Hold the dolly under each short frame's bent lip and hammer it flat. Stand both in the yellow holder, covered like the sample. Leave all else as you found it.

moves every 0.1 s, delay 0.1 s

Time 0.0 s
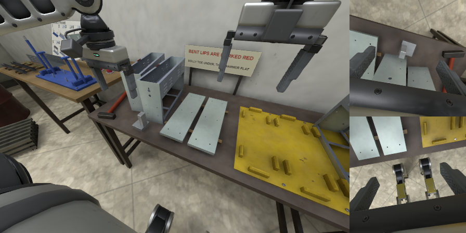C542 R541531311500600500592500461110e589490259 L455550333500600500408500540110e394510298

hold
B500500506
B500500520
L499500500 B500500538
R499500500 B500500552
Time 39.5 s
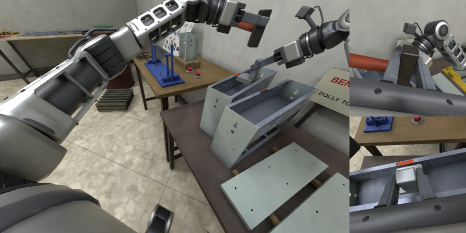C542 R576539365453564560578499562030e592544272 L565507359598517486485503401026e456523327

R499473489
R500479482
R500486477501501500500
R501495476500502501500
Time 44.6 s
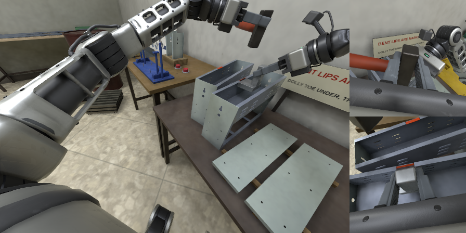C542 R574543355454564561579500561030e596553266 L566507359597520486485502401026e458521327

L507561500501499499500
R500497499 L511605501e492560503
L505563500e496534501
L497480498501500500500
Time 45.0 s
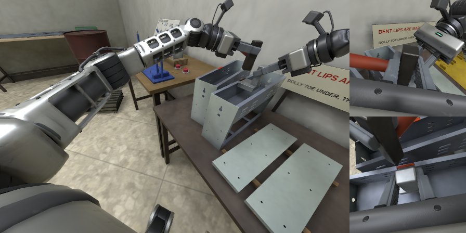C542 R574543355454564561579500561030e596553266 L569531360597520487487503401026e456535328

L501501498501500502500
R500498499
hold
hold
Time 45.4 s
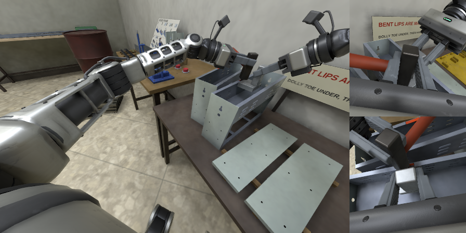C542 R574543355454564561579500561030e596554266 L569534360597519487487502401026e456537328

hold
L494444498501500500500
L490398497501500501500
L491417495e506450496
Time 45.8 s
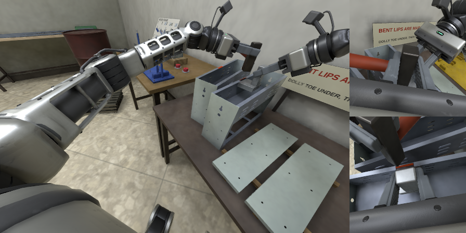C542 R574543355454564561579500561030e596554266 L567512359597520487486503401026e457524328

L497475497
hold
hold
hold
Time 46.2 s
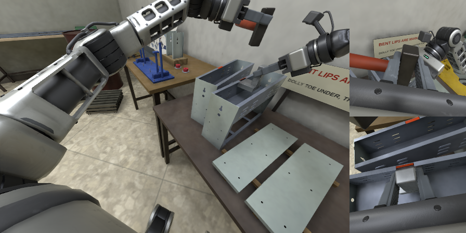C542 R574543355454564561579500561030e596553266 L566506359597520487486502401026e457520327

hold
R499496500
R499495500
hold
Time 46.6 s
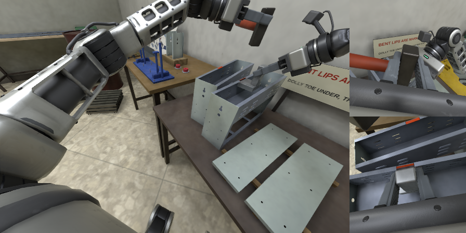C542 R574543356454564561579500561030e596553266 L566506359597520487486503401026e457520327

hold
hold
L504559503497501497500
L508611505494501495500
L504575506494500496500
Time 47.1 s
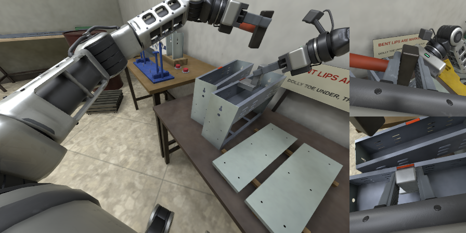C542 R574542356454564561580499561030e596553267 L567514360597518487486502401026e457526328

L497485500
L492435499
L490418501
L500495499
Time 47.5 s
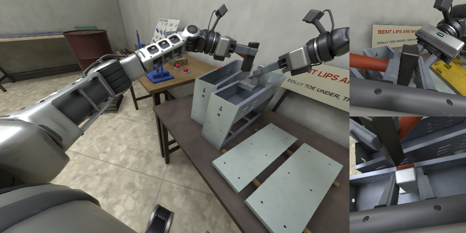C542 R574542356454564561580500561030e596553266 L567521361598515486486496401026e456533328

L511586497500500499500
L508574500
L498490499e499493501
R499495497 L501502497501500503500
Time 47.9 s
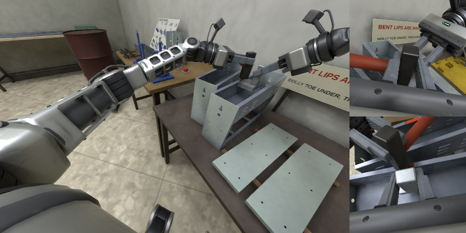C542 R574543355454565561580500560030e596553266 L568533361598510485486496401026e457542327

hold
hold
hold
hold
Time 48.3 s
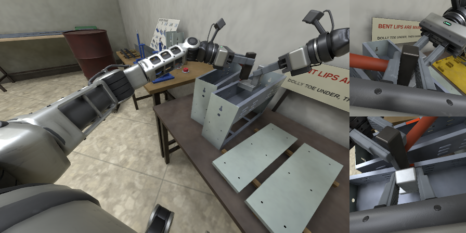C542 R574542355454564561579500561030e596553266 L568534361598513486486496401026e457542328

L493443500501500500500
L487398501
L489417498
L497475499
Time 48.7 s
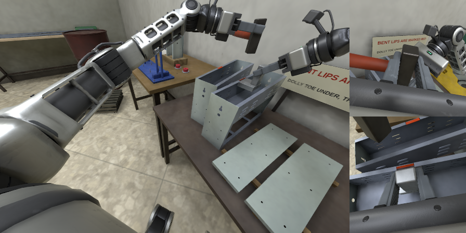C542 R574542356454564561580499561030e596553267 L565507361598514485486497401026e458529328

L500499502500499499500
R500497499
L499497498
L501509499e498504501
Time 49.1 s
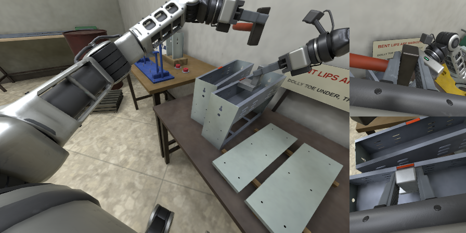C542 R574542355454564561579500561030e596553266 L565505361598514486487496401026e458526328

Re500500500 L507562499e493535502
L512607497500501499500e494562499
L506565498
L498482498
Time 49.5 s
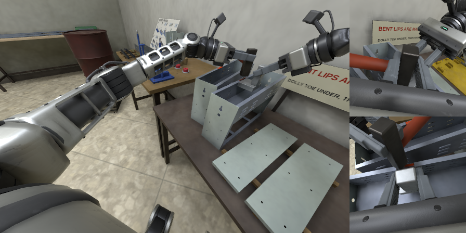C542 R574543355454564561580500561030e596553266 L568534360598512486486496401026e456540327

L492431499
L490423500
Re500500500 L500503499e499503500
L511587498e497550498
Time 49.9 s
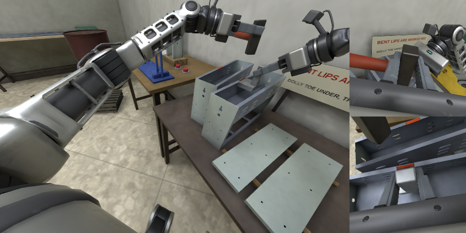C542 R574542356454564561579500561030e596553267 L565511361598513485486497401026e457530328

L507567500
L497484498
L492431499
L491424501
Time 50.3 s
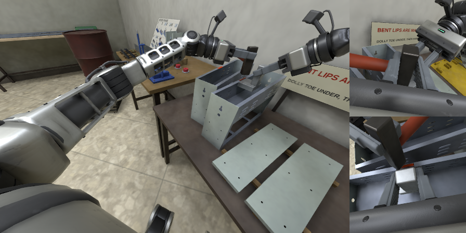C542 R574542356454564561580500561030e596553266 L567525360598514485486496401026e456539328

L501505499e497502499
L510587498
L507567500
L498485498
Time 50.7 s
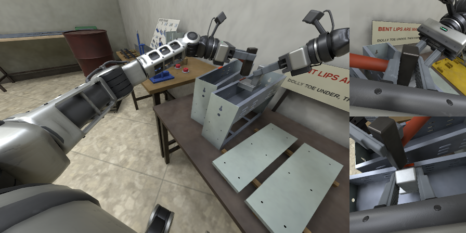C542 R574543355454564561579500561030e596553266 L568534360598512486486496401026e456539327

L493431499502500503500
L491424500
L500505499e499504500
L510587498e496551498
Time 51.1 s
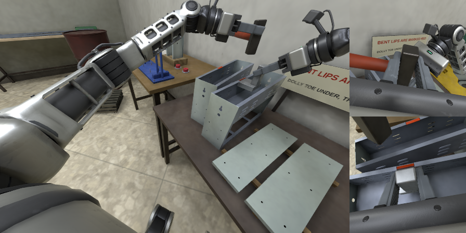C542 R574542356454564561579500561030e596553267 L566511361598513486486497401026e458530328

L507567500e498537499
L497485498
L492431499
L491424501
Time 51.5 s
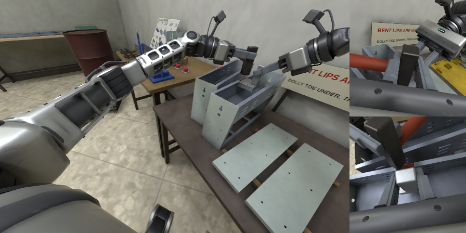C542 R574542356454564561579500561030e596553266 L567525360598513485486496401026e456540328

L501505499e499502500
L511587498e497550498
L507566500
L497485498
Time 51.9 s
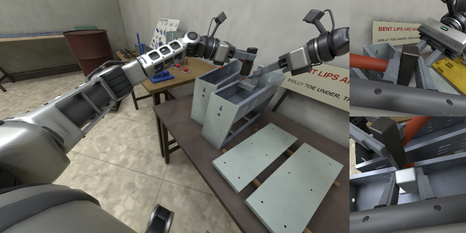C542 R574542355454564561579500561030e596553266 L568534361598512486486496401026e457539327

L492432498
L491424500
L501504499e499501500
L511586498
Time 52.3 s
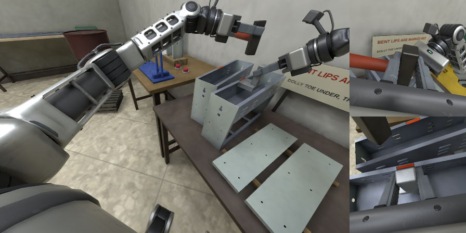C542 R574542356454564561579500561030e596553267 L566511361598513486486497401026e457530328

L507566500
L497485498
L492432499
L491424501
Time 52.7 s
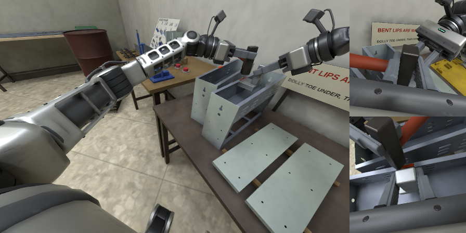C542 R574542356454564561579500561030e596553267 L567525360598513485486496401026e456540328

L501505499e500503500
L511587498e496548498
L507567500e497538498
L497485498e498493501
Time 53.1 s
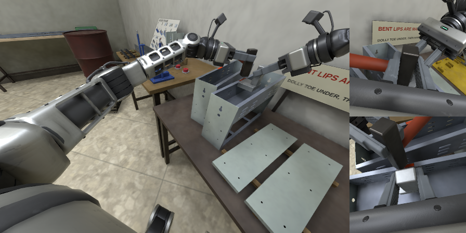C542 R574543355454564561579500561030e596553266 L568534360598512486486496401026e457540327

L493431498
L491423500502500501500
L500506499
L510588498e497553498
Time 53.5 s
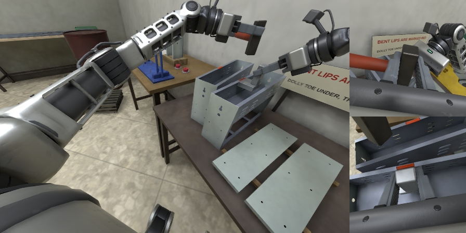C542 R574542356454564561579500561030e596553267 L566511361598514486486498401026e457529328

L507566500e497538498
L498483498e497491500
L492431498e500459503
L489412501e506450500
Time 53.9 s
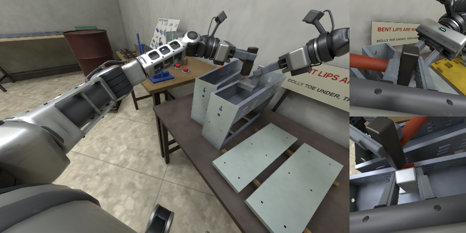C542 R574542356454564561579500561030e596553266 L567526360598514485486497401026e456539328

L493440500e506466498
L498479499
hold
L499498499
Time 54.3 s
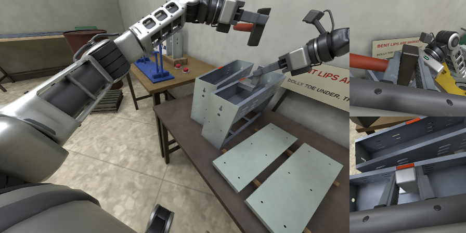C542 R574542355454564561579500561030e596553266 L565506361598514486486497401026e458525327

L500508498
L507562499502499500500
L513608499e495561500
L508565498501500500500
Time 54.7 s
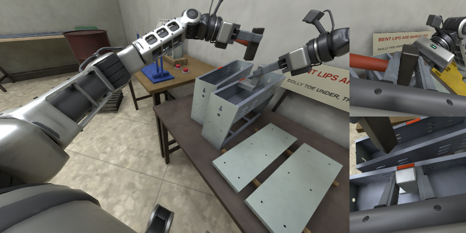C542 R574542355454564561579500561030e596553267 L567524361598515487487499401026e457532328

L498482496
L493430496503500503500
L493423497503500502500
L501505498e499500501
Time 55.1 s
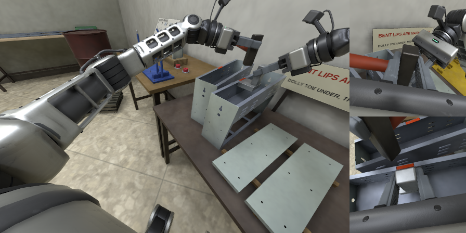C542 R574542356454564561579500561030e596553266 L566512360598518487487501401026e457528328

L510589500501500500500
L506567503
L498482498
L493430496502500502500
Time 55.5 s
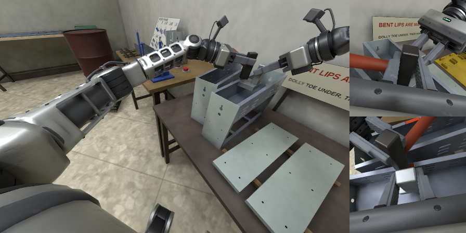C542 R574542355454564561580500561030e596553266 L569532360598517487486501401026e456540328

L493424497504500502500
L501506498e498502501
L509589500e494550500
L505567502e496538500
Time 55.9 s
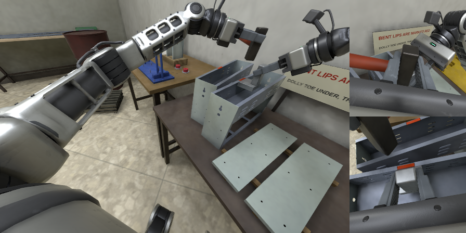C542 R574542356454564561579500561030e596553267 L568524359597521488486504401026e457529328

L498484498e498492500
L494431496503500502500e501458500
L493424497504499502500e505452499
L501505498e500501501
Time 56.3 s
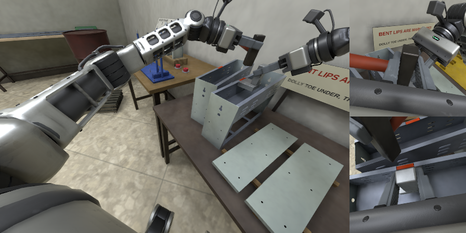C542 R574542356454564561579500561030e596553266 L567513359597522488487506401026e457526328

L509589500e496553501
L506567502e497541500
L497482498e500492501
L493431497e503457501
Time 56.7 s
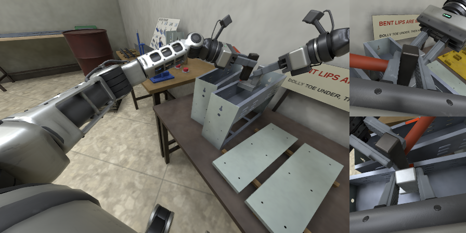C542 R574543355454564561580500561030e596553266 L569533359597522488487506401026e456539328

L492424499e504456498
L500505499501500500500e499504500
L509589500e498554501
L506567502e496538500
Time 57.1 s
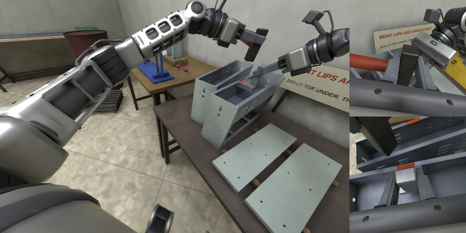C542 R574542356454564561579500561030e596553267 L569525359597524489487507401026e457528328

L498483498e498491500
L493431497e502459500
L492424498e505457498
L500506500e499506500
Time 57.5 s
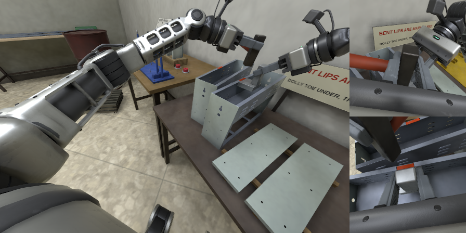C542 R574542356454564561579500561030e596553266 L568516359597523489487506401026e457530328

L509588501e497553501
L506567502e497540500
L497483498e497492500
L493431497e501458500
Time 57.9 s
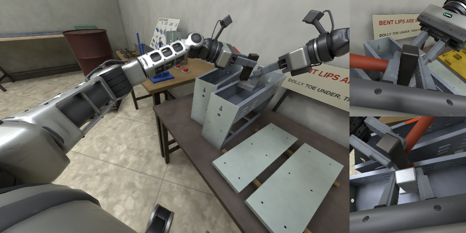C542 R574543355454564561579500561030e596553266 L569534359597522488487506401026e456539328

L492423499e505456498
L500505499e498504500
L509589500e496553501
L506568502e496539500
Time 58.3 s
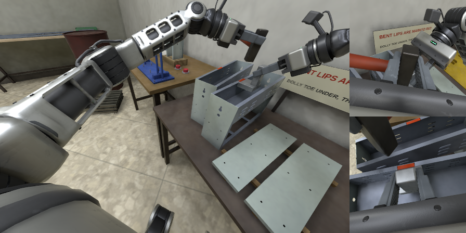C542 R574542356454564561579500561030e596554267 L569525359597524489487507401026e457528328

L498484498e498492500
L493431497e502460500
L492423498e505458498
L500505500e499504500
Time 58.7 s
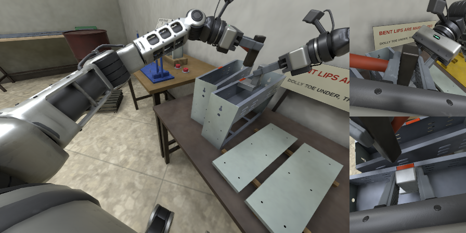C542 R574542356454564561579500561030e596553266 L568517359597523489487506401026e457530328

L509589501e496551501
L506568502
L497483498
L493431497
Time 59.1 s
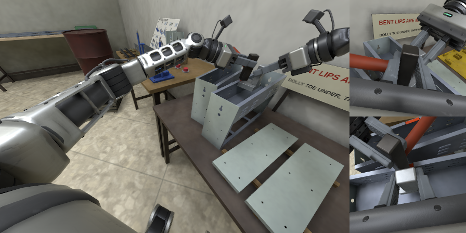C542 R574542355454564561579500561030e596553266 L569534359597522488487505401026e456538328

L491412498e506451497
L494440498e505467496
L497478499e501490498
Le499500500
